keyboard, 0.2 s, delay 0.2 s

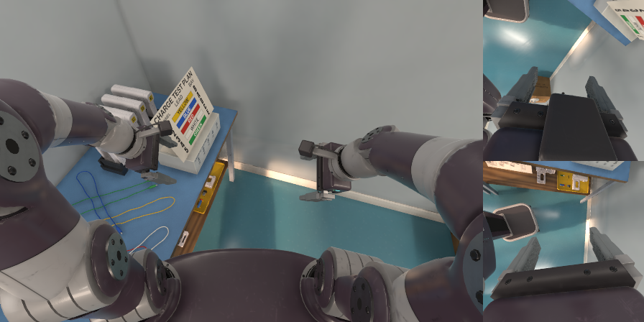R 163 490 292, -30 90 32, 10 -30 95, 94. L -189 501 344, 35 90 26, -7 -25 97, 94. Base. Head -1 55. Camera 942, 0 82 57, 100 0 0

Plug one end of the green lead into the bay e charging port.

B -6 21 -4.5
